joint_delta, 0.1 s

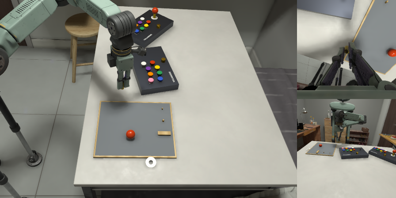R joints -53 106 79 109 71 94 -77, 676 -36 93, 0 -1 -100, 31 -95 1, 10. Torso joints 575. Camera 649 -707 789, 13 64 -76, 99 -11 7

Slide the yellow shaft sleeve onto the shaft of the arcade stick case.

R468495504443514518588497
